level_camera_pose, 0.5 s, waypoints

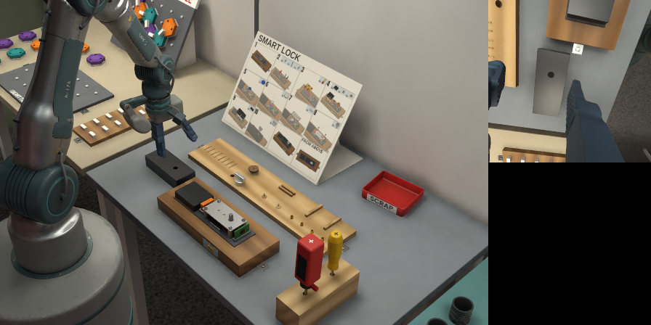R -221 1041 1420, 1 100 -2, -82 0 -57, 80. Camera 1158, 0 61 80, 100 1 0
R445760605501600498418500443080

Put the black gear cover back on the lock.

R439771612500600499425500434080
